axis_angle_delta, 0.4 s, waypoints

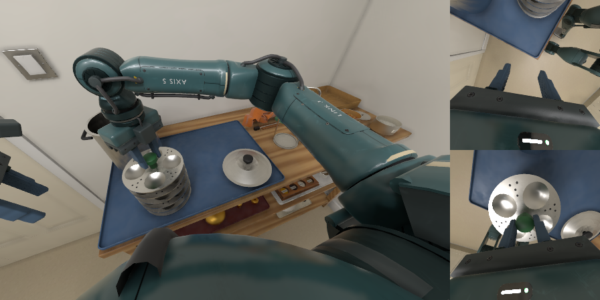R 422 55 188, 0 0 -100, 65 -76 0, 34. L 371 267 198, 4 -15 -99, -97 -25 0, 58. Base. Camera 104 -31 480, 66 -26 -70, -37 -93 0

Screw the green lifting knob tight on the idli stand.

right position: 0.1 0.1 -0.2; rotation: 0.00 0.00 -1.00 48.6; gripper: 0.0
left position: 0.1 0.0 0.0; rotation: -0.43 0.49 0.76 0.2
base: 0.0 0.0 0.0
